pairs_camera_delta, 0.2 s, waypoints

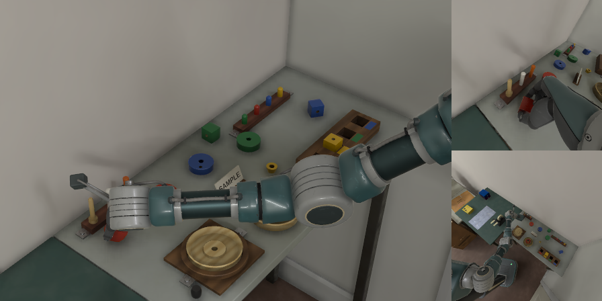R -220 150 1470, -40 63 66, 29 -60 75, 15, tips 15 25 124, 16 67 125, 7 43 70, -10 40 62, -21 40 56. Base. Camera 1077, 2 -78 -63

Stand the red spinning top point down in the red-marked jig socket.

position x=+7 y=-4 z=+0 rotation rx=+0.6 ry=-3.8 rz=-3.0 grip=-14 thumb thumb_x=+1 thumb_y=+10 thumb_z=-2 index index_x=+2 index_y=-10 index_z=-3 middle middle_x=+0 middle_y=+0 middle_z=-3 ring ring_x=+0 ring_y=+0 ring_z=-3 little little_x=+0 little_y=+0 little_z=-1
